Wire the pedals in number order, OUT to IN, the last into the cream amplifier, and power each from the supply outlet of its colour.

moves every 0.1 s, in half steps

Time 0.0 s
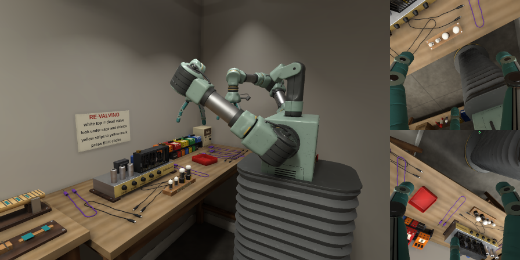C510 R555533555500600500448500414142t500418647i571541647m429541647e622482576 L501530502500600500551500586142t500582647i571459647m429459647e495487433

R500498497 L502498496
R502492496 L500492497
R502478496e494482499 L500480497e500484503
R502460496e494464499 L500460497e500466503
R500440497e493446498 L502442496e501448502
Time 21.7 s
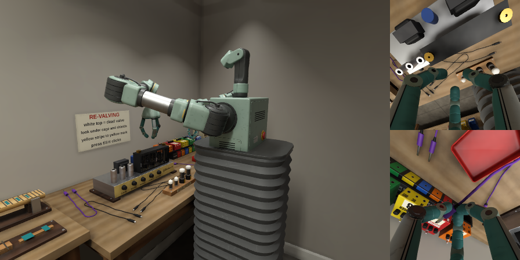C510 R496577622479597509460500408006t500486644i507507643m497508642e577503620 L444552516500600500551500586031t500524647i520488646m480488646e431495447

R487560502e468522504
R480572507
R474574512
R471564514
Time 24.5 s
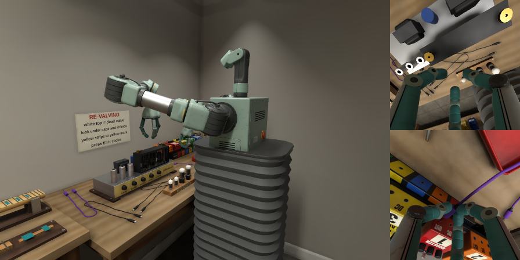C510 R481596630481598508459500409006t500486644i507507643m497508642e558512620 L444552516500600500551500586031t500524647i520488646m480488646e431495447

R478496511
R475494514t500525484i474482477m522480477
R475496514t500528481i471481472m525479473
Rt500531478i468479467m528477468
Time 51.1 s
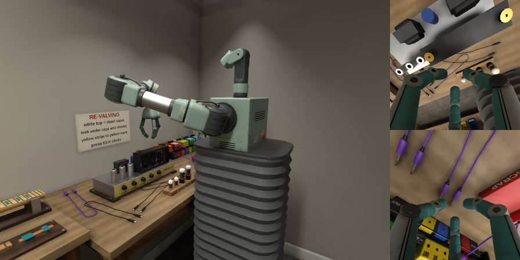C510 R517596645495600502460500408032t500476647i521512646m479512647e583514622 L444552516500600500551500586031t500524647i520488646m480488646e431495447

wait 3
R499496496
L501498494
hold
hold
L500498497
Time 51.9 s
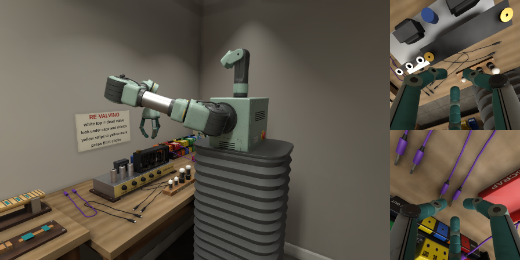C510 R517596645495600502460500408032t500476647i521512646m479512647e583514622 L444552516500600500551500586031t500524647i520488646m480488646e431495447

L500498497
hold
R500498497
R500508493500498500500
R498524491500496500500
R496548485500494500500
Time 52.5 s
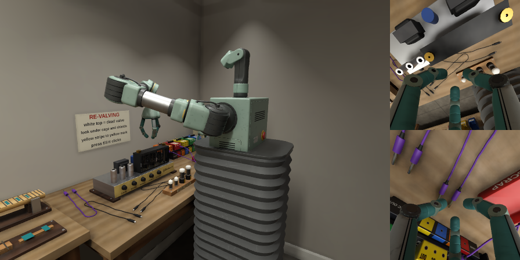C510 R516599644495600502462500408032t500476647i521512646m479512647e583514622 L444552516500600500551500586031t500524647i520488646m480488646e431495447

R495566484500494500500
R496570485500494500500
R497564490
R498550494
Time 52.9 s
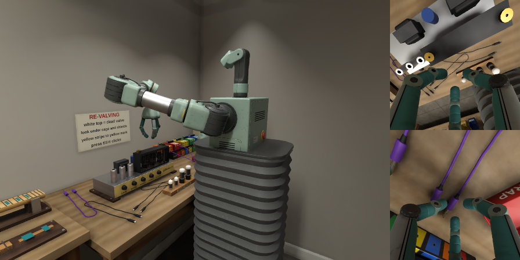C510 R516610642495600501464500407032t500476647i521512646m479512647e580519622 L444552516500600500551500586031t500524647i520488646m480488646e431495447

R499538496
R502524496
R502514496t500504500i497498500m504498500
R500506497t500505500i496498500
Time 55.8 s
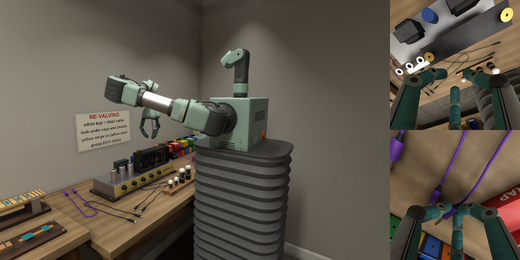C510 R515609642495600502465500407006t500485645i508508643m497508642e580520622 L444552516500600500551500586031t500524647i520488646m480488646e431495447

R476412481e489458498
R463402470500498500500e478448497
R444412459e458454497
R434432455
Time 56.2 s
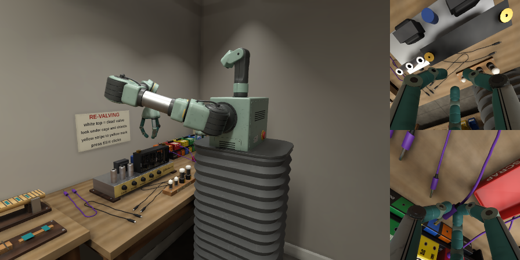C510 R510595639495600502465500406006t500485645i508508643m497508642e578512622 L444552516500600500551500586031t500524647i520488646m480488646e431495447

R428464461
R431494474
R444518492
R457530502
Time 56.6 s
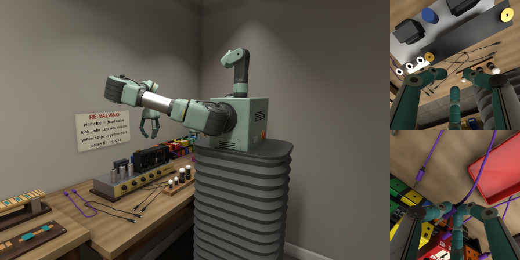C510 R499592634495600502465500406006t500485645i508508643m497508642e568511621 L444552516500600500551500586031t500524647i520488646m480488646e431495447

R470528507
R482520506
R491510504
hold
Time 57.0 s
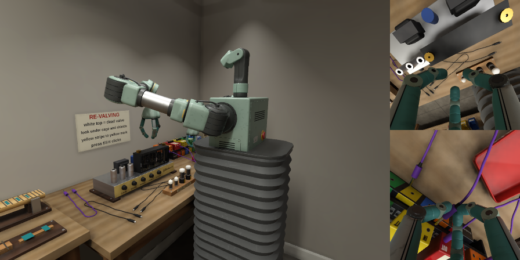C510 R495596636495600501465500406006t500485645i508508643m497508642e563514621 L444552516500600500551500586031t500524647i520488646m480488646e431495447

hold
hold
hold
hold
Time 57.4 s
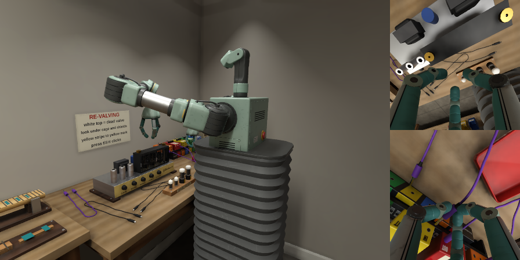C510 R495597636495600501465500406006t500485645i508508643m497508642e563514621 L444552516500600500551500586031t500524647i520488646m480488646e431495447

hold
R497496500
R492496503502498499500
R485496506500498497500
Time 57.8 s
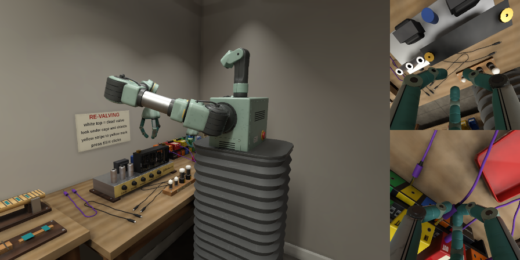C510 R494597636495600502465500406006t500485645i508508643m497508642e562514621 L444552516500600500551500586031t500524647i520488646m480488646e431495447

R478496511
R477496512499498498500
R478496511
R482496509
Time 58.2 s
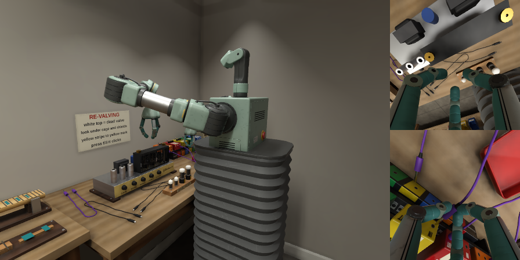C510 R491597638496600501467500406006t500485645i508508643m497508642e558514620 L444552516500600500551500586031t500524647i520488646m480488646e431495447

R485496506
R489496506
R492496503
hold
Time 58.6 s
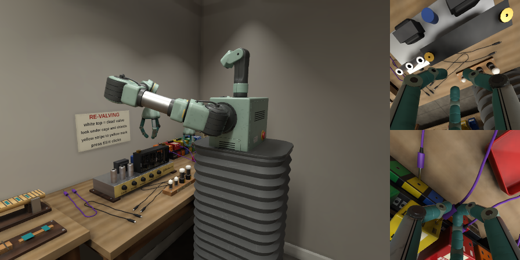C510 R488597640496600501467500406006t500485645i507508643m497508642e555515619 L444552516500600500551500586031t500524647i520488646m480488646e431495447

hold
hold
hold
hold
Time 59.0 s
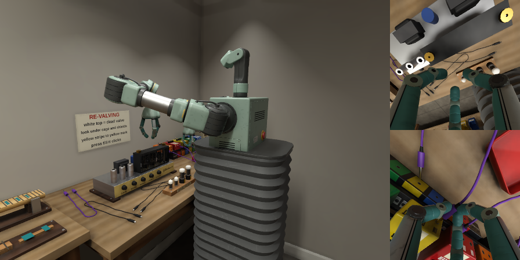C510 R488597640496600501467500406006t500485645i507508643m497508642e555515619 L444552516500600500551500586031t500524647i520488646m480488646e431495447

R500496497
hold
R496496501
R491496504
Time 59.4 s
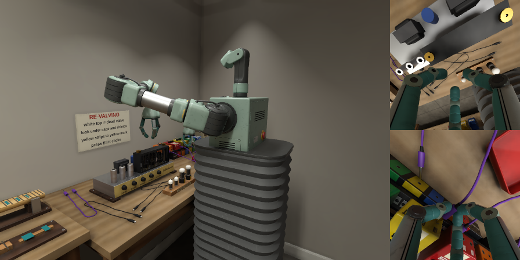C510 R488597640496600501467500406006t500485645i507508643m497508642e554515619 L444552516500600500551500586031t500524647i520488646m480488646e431495447

R482496509
R477496512
R474494515t500529482i472480474m523481476
R474496512t500532478i469479469m527479471
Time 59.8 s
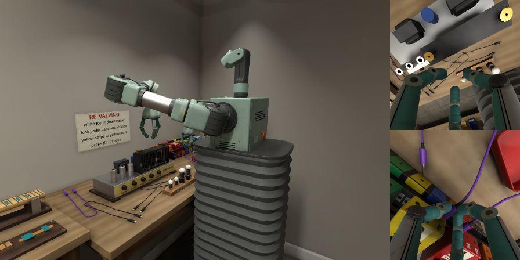C510 R485597642497600501467499406007t500486645i508508644m497508642e551516618 L444552516500600500551500586031t500524647i520488646m480488646e431495447

R478494511t500534475i466477463m529477466
hold
hold
hold
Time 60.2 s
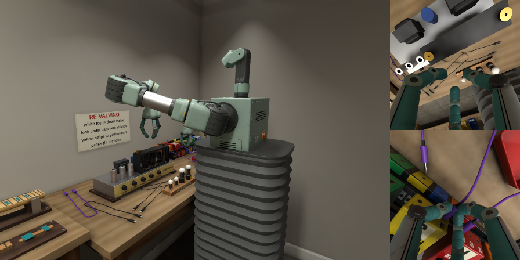C510 R484597643497600501466500406007t500486645i508508644m498508642e548517617 L445552516500600500551500586031t500524647i520488646m480488646e431495447

hold
hold
hold
hold
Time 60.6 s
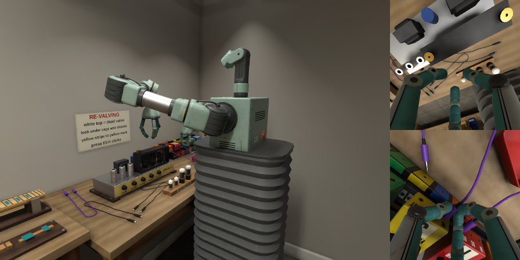C510 R483597643497600501466500406007t500486645i508508644m498508642e548517617 L444552516500600500551500586031t500524647i520488646m480488646e431495447

hold
hold
hold
R490494503
R485494504
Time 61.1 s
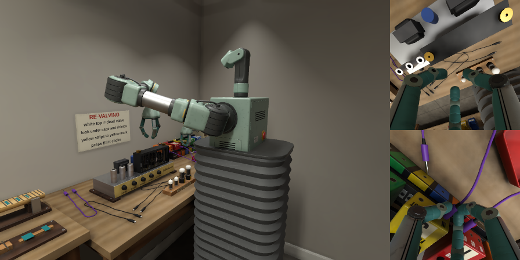C510 R483597643497600501466500406007t500486645i508508644m498508642e548517617 L444552516500600500551500586031t500524647i520488646m480488646e431495447

R484494505
R484494505
hold
hold
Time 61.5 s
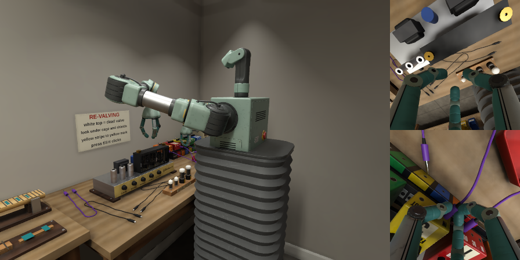C510 R483597644497600500466499406007t500486645i509509644m498509642e546517617 L445552516500600500551500586031t500524647i520488646m480488646e431495447

R491494502
R496494498
R501494494
R504494492
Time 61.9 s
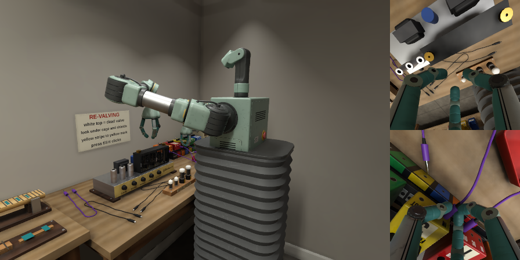C510 R483597644497600501466500406007t500486645i508508644m498508642e547517617 L444552516500600500551500586031t500524647i520488646m480488646e431495447

R506494491
R504494492
hold
hold
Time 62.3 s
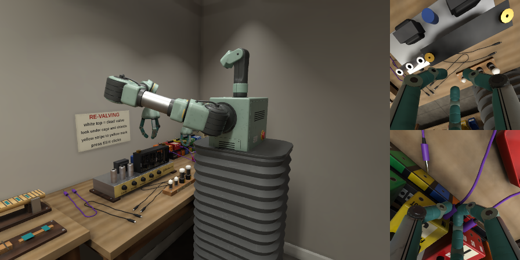C510 R483597643496600501467500406006t500486645i508508643m497508642e549516618 L444552516500600500551500586031t500524647i520488646m480488646e431495447

hold
hold
R501496494t500519489i481487485m517487485
R500496497t500499500i499500500m501500500
Rt500498500i501500500m499501500
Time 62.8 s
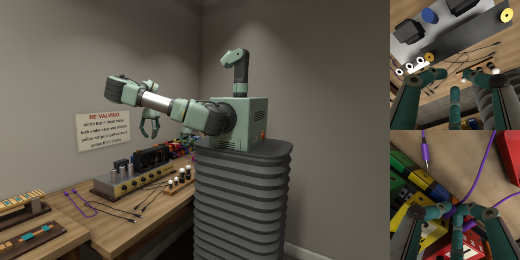C510 R483597643496600501467500406009t500484646i509509644m496508643e549516618 L444552516500600500551500586031t500524647i520488646m480488646e431495447

Rt500498500i502501500m498501500
R502496496t500498500i502501500m497502500
R502494496t500501500i499499500m500500499
R504490495t500495500i506502501m490504502
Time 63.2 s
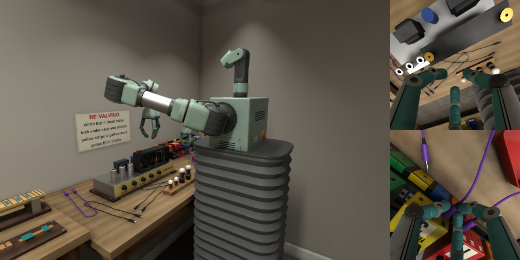C510 R483596643496600501467500406012t500482646i510510644m495509642e549516618 L444552516500600500551500586031t500524647i520488646m480488646e431495447

R505486494i509502502m484505504
R508478491t500495501m481506505
R512470489t500497501i506501501m481505504
R522462486m484506504
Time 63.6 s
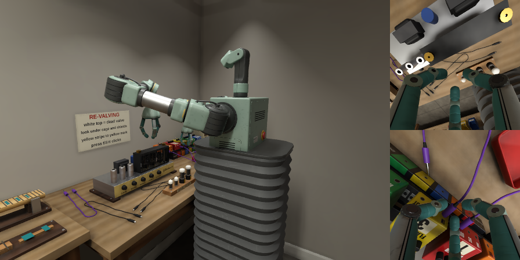C510 R485593643496600501467500406030t500477646i519511646m479511646e551515618 L444552516500600500551500586031t500524647i520488646m480488646e431495447

R536456488501500502500m488505502
R556460498502502506500m496502501
R574470512504502509500m505498499
R591486532506502515500m508497499
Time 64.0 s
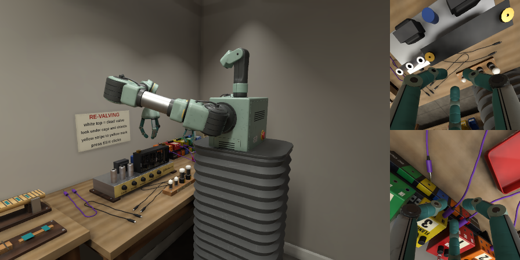C510 R493588643493600503466500406035t500476647i520512646m473514647e561511620 L444552516500600500551500586031t500524647i520488646m480488646e431495447

R600502547506502518500m507498499
R599516556507502520500i501500500
R590526553507502520500e598526501
R571532542506502515500
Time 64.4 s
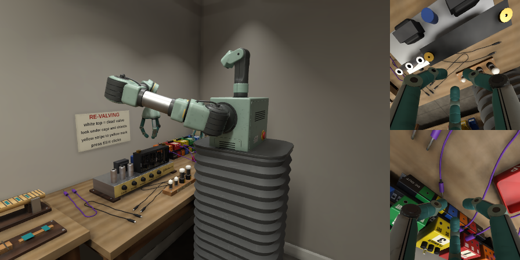C510 R509591652482598507465500406032t500476647i521512646m478512647e581514622 L444552516500600500551500586031t500524647i520488646m480488646e431495447

R552530529505502514500
R532526516
R518518507m501500500
R507510500
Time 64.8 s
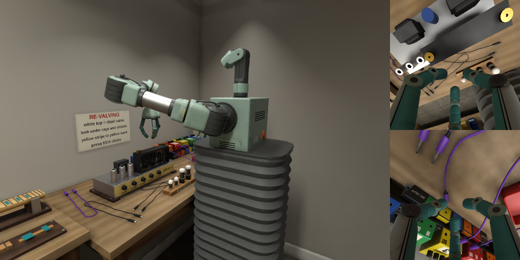C510 R514596656477597508465500406032t500476647i521512646m479512646e588517622 L444552516500600500551500586031t500524647i520488646m480488646e431495447

hold
hold
hold
R500492497500498500500
R498488501500492500500
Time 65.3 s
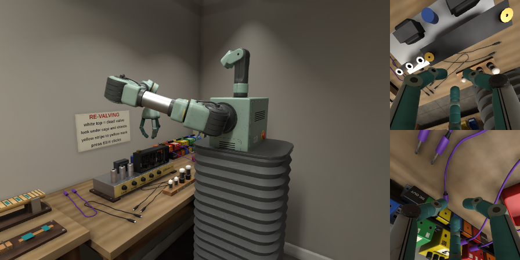C510 R514596656477597508465500406032t500476647i521512646m479512646e589517622 L444552516500600500551500586031t500524647i520488646m480488646e431495447

R496480505500484500500
R493476508501476502500
R491472514501468502500
R486474521501462502500
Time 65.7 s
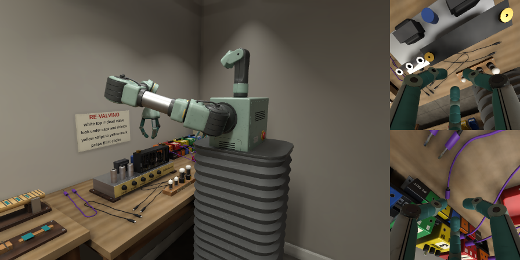C510 R513593658476597505478500402032t500476647i521512646m479512646e588517622 L444552516500600500551500586031t500524647i520488646m480488646e431495447

R480478527502458499500
R478486531502456499500
R477498530500460500500
R480508527500464500500
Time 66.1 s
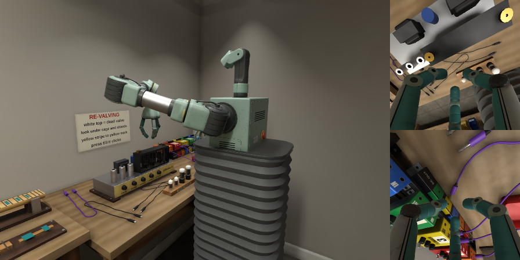C510 R509591663476597499502500400032t500476647i521512646m479512646e580516622 L444552516500600500551500586031t500524647i520488646m480488646e431495447

R486518521500472500500
R491520514501478502500
R496520505
R500516500
